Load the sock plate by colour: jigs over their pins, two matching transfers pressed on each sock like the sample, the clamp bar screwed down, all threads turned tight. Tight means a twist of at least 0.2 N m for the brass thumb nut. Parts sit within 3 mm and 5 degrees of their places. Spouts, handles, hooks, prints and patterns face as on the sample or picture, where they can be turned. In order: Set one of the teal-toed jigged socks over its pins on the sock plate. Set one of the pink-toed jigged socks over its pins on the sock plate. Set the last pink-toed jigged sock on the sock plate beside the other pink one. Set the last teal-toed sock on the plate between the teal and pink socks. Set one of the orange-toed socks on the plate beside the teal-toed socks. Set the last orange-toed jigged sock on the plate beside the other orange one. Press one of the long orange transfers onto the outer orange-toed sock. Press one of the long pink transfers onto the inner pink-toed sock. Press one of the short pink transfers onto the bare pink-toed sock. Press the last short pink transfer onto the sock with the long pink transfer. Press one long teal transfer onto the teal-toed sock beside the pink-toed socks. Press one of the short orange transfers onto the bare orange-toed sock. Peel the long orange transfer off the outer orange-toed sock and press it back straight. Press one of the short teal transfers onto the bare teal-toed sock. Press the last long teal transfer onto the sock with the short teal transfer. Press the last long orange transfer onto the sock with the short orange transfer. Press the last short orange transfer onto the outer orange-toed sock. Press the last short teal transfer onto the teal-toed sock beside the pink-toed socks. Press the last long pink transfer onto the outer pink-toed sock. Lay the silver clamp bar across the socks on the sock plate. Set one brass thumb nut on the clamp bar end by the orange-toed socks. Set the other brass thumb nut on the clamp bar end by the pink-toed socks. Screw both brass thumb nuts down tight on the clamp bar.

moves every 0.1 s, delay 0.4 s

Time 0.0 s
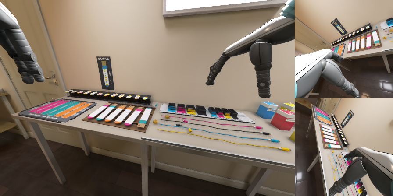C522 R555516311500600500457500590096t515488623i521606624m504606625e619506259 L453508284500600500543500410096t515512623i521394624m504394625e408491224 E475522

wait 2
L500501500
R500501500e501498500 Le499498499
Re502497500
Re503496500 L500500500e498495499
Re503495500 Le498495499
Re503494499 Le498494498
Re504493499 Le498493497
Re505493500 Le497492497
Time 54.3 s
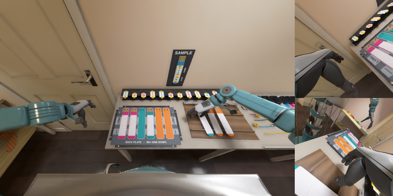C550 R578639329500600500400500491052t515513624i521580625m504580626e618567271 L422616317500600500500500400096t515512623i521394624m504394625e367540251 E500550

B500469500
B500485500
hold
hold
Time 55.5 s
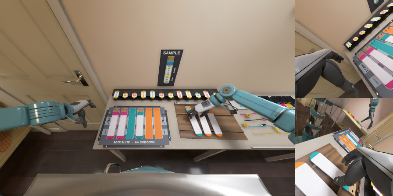C550 R578640329500600500400500491052t515513624i521580625m504580626e618567271 L422616317500600500500500400096t515512623i521394624m504394625e367540251 E500550

R498517500
R499515500
R500511500
R500508500
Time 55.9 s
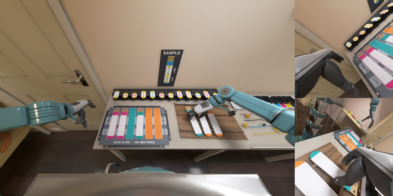C550 R578643329500600499400500491052t515513624i521580625m504580626e617569271 L422616317500600500500500400096t515512623i521394624m504394625e367540251 E500550

hold
hold
hold
Rt500506500i500494500m500494500
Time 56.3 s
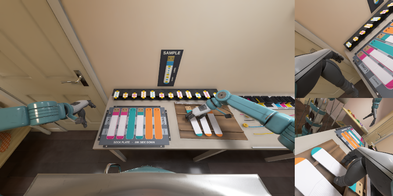C550 R577649329500600500400500492052t515513624i521580625m504580626e615572271 L422616317500600500500500400096t515512623i521394624m504394625e367540251 E500550

Rt500511500i500489500m500489500
Rt500504500i500498500m500499500
Rt500499500i500499500m500499500
Rt500503499i500498499m500499499
Rt500508499i500493499m500496499
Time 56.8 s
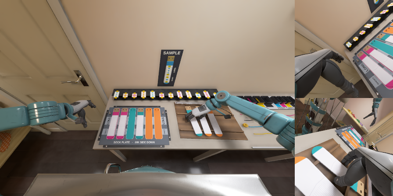C550 R577650329500600500400500492050t515514624i521579626m504579626e615572272 L422616317500600500500500400096t515512623i521394624m504394625e367540251 E500550

Rt500510499i500493499m500496499
Rm500496499
Rm500496499
hold
Rt501509498
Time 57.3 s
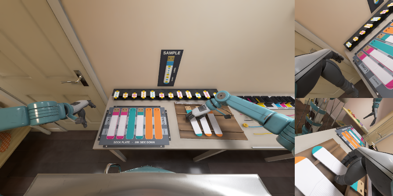C550 R577650329500600500400500492041t515518624i521574625m504575625e615572272 L422616317500600500500500400096t515512623i521394624m504394625e367540251 E500550

hold
hold
R500496500
R499491500
R496484500
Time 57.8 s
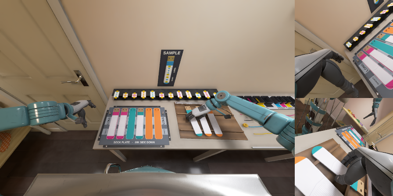C550 R577650329500600500400500492040t515519624i521573625m504574625e615572272 L422616317500600500500500400096t515512623i521394624m504394625e367540251 E500550

R489479500
R474478500
R461481499499501500500
R450488499e492499511
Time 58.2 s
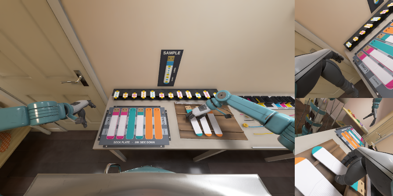C550 R577648329500600500400500492040t515519624i521573625m504574625e615571271 L422616317500600500500500400096t515512623i521394624m504394625e367540251 E500550

R445495499500501501500e487503514
R442498499500501501500e483506516
R442500498500502501500
R442500499
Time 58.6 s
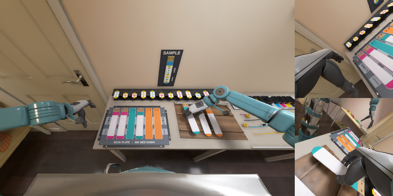C550 R567640329501600500400501493040t515519624i521573625m504574625e616569272 L422616317500600500500500400096t515512623i521394624m504394625e367540251 E500550

R442500498500501500500
R442499498500501500500
R442500498
R442500499501502500500e464505520
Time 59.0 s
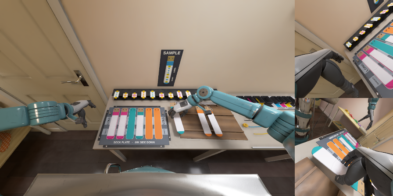C550 R541638328500600500400500495040t515519624i521573625m504574625e607572280 L422616317500600500500500400096t515512623i521394624m504394625e367540251 E500550

R442500499e461503519
R443500499
R443500499500501501500
R445502498500502501500
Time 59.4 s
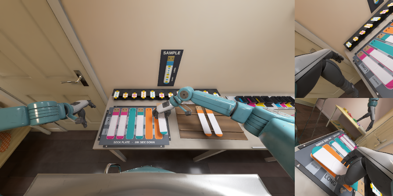C550 R519638327500600500400500496040t515519624i521573625m504574625e596575287 L422616317500600500500500400096t515512623i521394624m504394625e367540251 E500550

R449504498
R460509499
R470514500500501500500
R479516500
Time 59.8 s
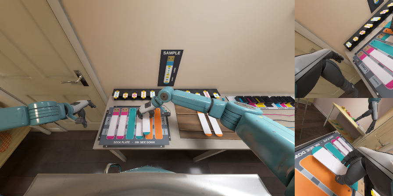C550 R495638327500600500400500498040t515519624i521573625m504574625e578577294 L422616317500600500500500400096t515512623i521394624m504394625e367540251 E500550

R485514499
R492509499
R496504500
hold
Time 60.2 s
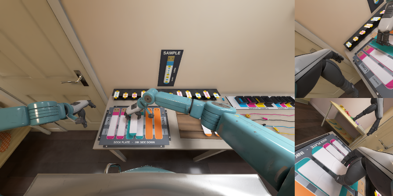C550 R476643326500600499400500500040t515519624i521573625m504574625e559580294 L422616317500600500500500400096t515512623i521394624m504394625e367540251 E500550

hold
hold
R500501500
R500503500499500500500
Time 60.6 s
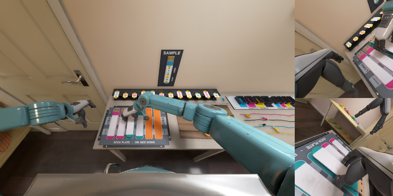C550 R472646326500600500400500500040t515519624i521573625m504574625e556581294 L422616317500600500500500400096t515512623i521394624m504394625e367540251 E500550

R500505500498500500500
R499507500
R500509500499501500500
R500509500
R500507500500500500500
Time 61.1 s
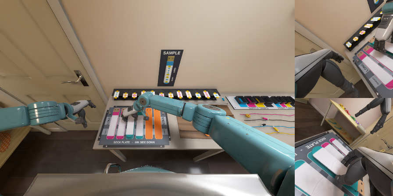C550 R472647326500600498400500500040t515519624i521573625m504574625e555581293 L422616317500600500500500400096t515512623i521394624m504394625e367540251 E500550

R500505500
hold
hold
hold
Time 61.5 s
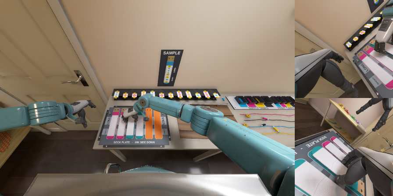C550 R472651326500600497400500501040t515519624i521573625m504574625e554582292 L422616317500600500500500400096t515512623i521394624m504394625e367540251 E500550

Rt501505500i500497500m500498500
Rt500501500i500499500m500499500
Rt500499500i500501500m500501500
Rt500499500i500502500m500502500
Rt500499500m500502500
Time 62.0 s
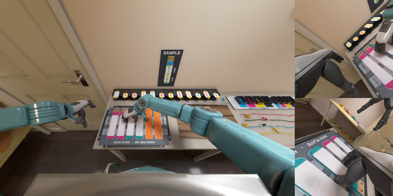C550 R472652326500600498400500500040t515519624i521573625m504574625e553583292 L422616317500600500500500400096t515512623i521394624m504394625e367540251 E500550

hold
hold
R500499500i500501500m500501500
R500498500
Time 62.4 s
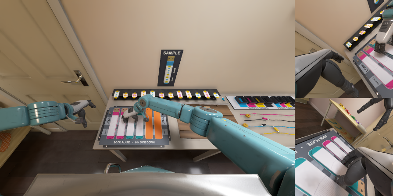C550 R472651326500600498400500500043t515517624i522575626m504576625e553583292 L422616317500600500500500400096t515512623i521394624m504394625e367540251 E500550

R500495500
R502491500t500497500i500504500m500503500
R505486500e511492507
R515481501t500497500
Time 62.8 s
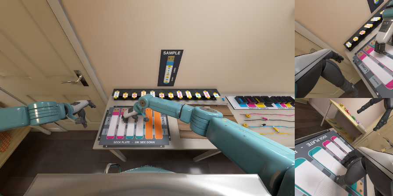C550 R472651326500600498400500500045t515517624i522576626m504577626e553583292 L422616317500600500500500400096t515512623i521394624m504394625e367540251 E500550

R527477501
R541480501
R550487501
R555495501500500500500
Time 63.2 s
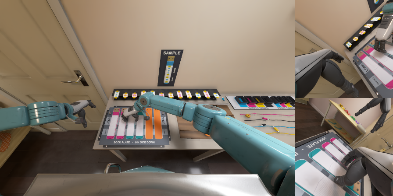C550 R474646326500600498400500500050t515515624i522580626m504580626e556581293 L422616317500600500500500400096t515512623i521394624m504394625e367540251 E500550

R557499501
R558500501e546493486
R558500501e543491485
R558501501500501500500e540492482
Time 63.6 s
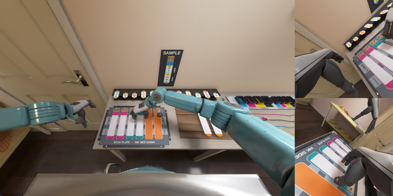C550 R492639327500600498400500501051t515514624i522580626m504580626e573578294 L422616317500600500500500400096t515512623i521394624m504394625e367540251 E500550

R558501501e537492480
R558500501
R557500501
R557501501500500499500
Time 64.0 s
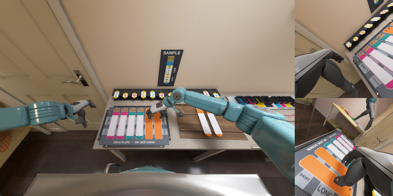C550 R519639327500600499400500501051t515514624i522580626m504580626e597575286 L422616317500600500500500400096t515512623i521394624m504394625e367540251 E500550

R558501501
R558500502
R558500501500500500500
R558500501e516489486
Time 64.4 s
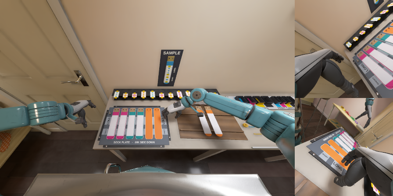C550 R540639327499600499400499502051t515514624i522580626m504580626e607573279 L422616317500600500500500400096t515512623i521394624m504394625e367540251 E500550

R557500501
R554501502
R549504501
R540506501
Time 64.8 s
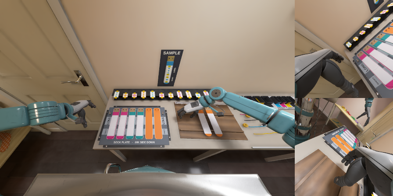C550 R565639328500600499400500502051t515514624i522580626m504580626e616569271 L422616317500600500500500400096t515512623i521394624m504394625e367541251 E500550

R530507501501500499500
R519507500
R511504500
R504502500
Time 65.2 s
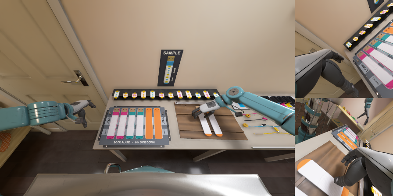C550 R589641329499600499400499502051t515514624i522580626m504580626e620567267 L422616317500600500500500400096t515512623i521394624m504394625e367540251 E500550

hold
hold
R500500500
hold
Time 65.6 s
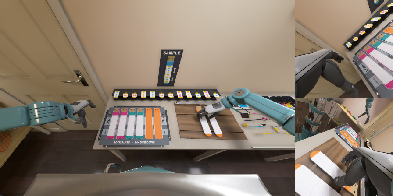C550 R595642329500600500400500502051t515514624i522580626m504580626e620567267 L422616317500600500500500400096t515512623i521394624m504394625e367540251 E500550

hold
R499503501500501500500
R498507501
R498511500
R499513500
R500513500
R500511500
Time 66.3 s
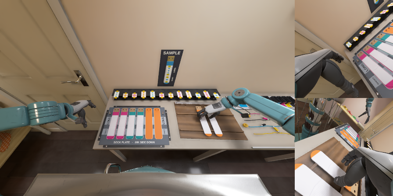C550 R595643329500600500400500502051t515514624i522580626m504580626e620567267 L422616317500600500500500400096t515512623i521394624m504394625e367540251 E500550

R500507500
hold
R500501500500500501500
Rt500504500i499497500m500497500
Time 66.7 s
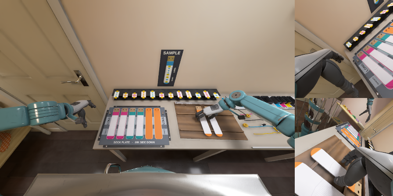C550 R594648329500600500400500503051t515514624i522580626m504580626e618570268 L422616317500600500500500400096t515512623i521394624m504394625e367540251 E500550

Rt500506500i499491500m500491500
Ri500490500m500495500
Rt500505500i500494500m500494500
Rt500502500i500499500m500499500
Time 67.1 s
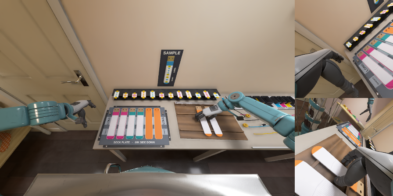C550 R594650329500600500400500503051t515514624i522580626m504580626e617571269 L422616317500600500500500400096t515512623i521394624m504394625e367540251 E500550

Rt500506499i500497499m500498499
Rt501510499i500495499m500498499
Rm500497499
Rt501510499i500493499m500496499
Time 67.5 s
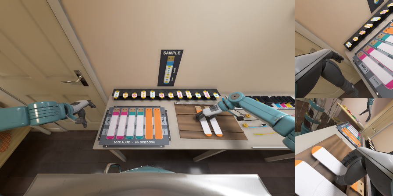C550 R594650329499600500400499503041t515517624i521573626m504574626e617571269 L422616317500600500500500400096t515512623i521394624m504394625e367540251 E500550

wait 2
R500496500m500496499
R499491500
R495483500e508488497
R489478500
R475477500
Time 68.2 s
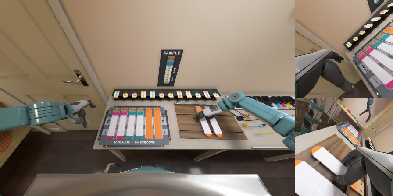C550 R594650329499600500400499503040t515518625i521573626m504573625e617571269 L422616317500600500500500400096t515512623i521394624m504394625e367540251 E500550

R461481499
R450488498
R445495498
R442499499500499500500
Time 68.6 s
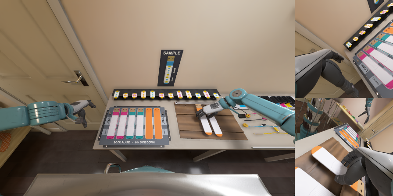C550 R591643329500600500400500503040t515518625i521573626m504573625e620567268 L422616317500600500500500400096t515512623i521394624m504394625e367541251 E500550

R442500499e486506516
R442500499e484506518
R442500498e481508519
R442500498
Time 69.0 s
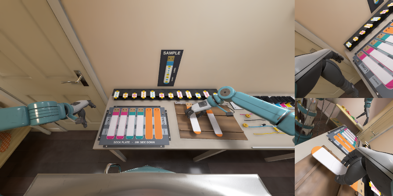C550 R566638328500600500400500502040t515518625i521573626m504573625e618568270 L422616317500600500500500400096t515512623i521394624m504394625e367541252 E500550

R442500498500499501500
R442500499
R443500498
R446501499
